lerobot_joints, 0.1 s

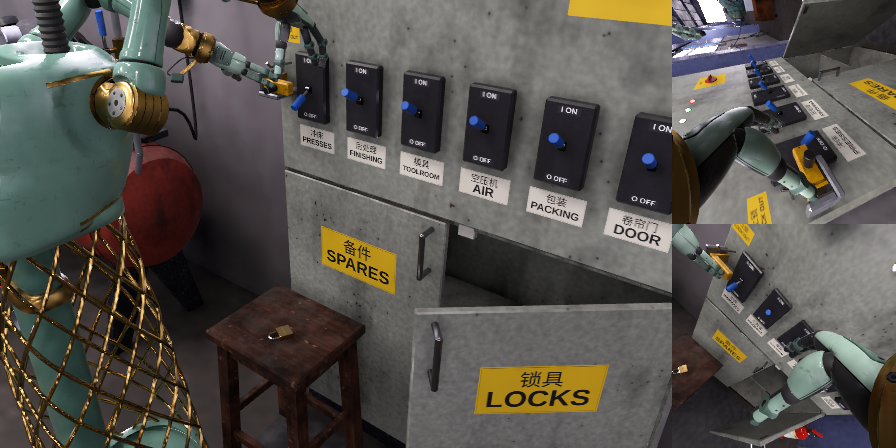R joints 155 -13 -89 102 -117 89 91, 282 -355 1244, 0 0 -100, 100 0 0, 81, tips 13 -10 103, 18 89 104, 3 90 105. L joints 128 11 65 108 49 38 -149, 446 -71 1139, 79 5 -61, -9 100 -4, 81, tips 13 10 103, 18 -89 104, 3 -89 105. Torso joints 756. Camera -468 -1043 1498, 68 55 -48, 63 -78 -1
{"right_j1.pos": 154.5, "right_j2.pos": -12.5, "right_j3.pos": -89.0, "right_j4.pos": 102.1, "right_j5.pos": -117.3, "right_j6.pos": 89.3, "right_j7.pos": 90.8, "right_grip.pos": 100, "right_thumb_x.pos": 12.6, "right_thumb_y.pos": -10.3, "right_thumb_z.pos": 103.3, "right_index_x.pos": 17.8, "right_index_y.pos": 89.0, "right_index_z.pos": 104.3, "right_middle_x.pos": 3.4, "right_middle_y.pos": 89.6, "right_middle_z.pos": 105.3, "left_j1.pos": 128.2, "left_j2.pos": 11.1, "left_j3.pos": 65.0, "left_j4.pos": 108.4, "left_j5.pos": 48.5, "left_j6.pos": 38.1, "left_j7.pos": -149.4, "left_grip.pos": 100, "left_thumb_x.pos": 12.7, "left_thumb_y.pos": 10.3, "left_thumb_z.pos": 103.3, "left_index_x.pos": 17.8, "left_index_y.pos": -89.0, "left_index_z.pos": 104.3, "left_middle_x.pos": 3.4, "left_middle_y.pos": -89.5, "left_middle_z.pos": 105.3, "t1.pos": 755.9}

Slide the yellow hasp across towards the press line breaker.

{"right_j1.pos": 154.6, "right_j2.pos": -12.6, "right_j3.pos": -89.0, "right_j4.pos": 101.9, "right_j5.pos": -117.4, "right_j6.pos": 89.5, "right_j7.pos": 91.1, "right_grip.pos": 100, "right_thumb_x.pos": 12.6, "right_thumb_y.pos": -10.3, "right_thumb_z.pos": 103.3, "right_index_x.pos": 17.8, "right_index_y.pos": 89.0, "right_index_z.pos": 104.3, "right_middle_x.pos": 3.4, "right_middle_y.pos": 89.6, "right_middle_z.pos": 105.3, "left_j1.pos": 126.2, "left_j2.pos": 5.7, "left_j3.pos": 59.9, "left_j4.pos": 100.2, "left_j5.pos": 44.4, "left_j6.pos": 29.8, "left_j7.pos": -150.1, "left_grip.pos": 100, "left_thumb_x.pos": 12.7, "left_thumb_y.pos": 10.3, "left_thumb_z.pos": 103.3, "left_index_x.pos": 17.8, "left_index_y.pos": -89.0, "left_index_z.pos": 104.3, "left_middle_x.pos": 3.4, "left_middle_y.pos": -89.4, "left_middle_z.pos": 105.3, "t1.pos": 754.9}
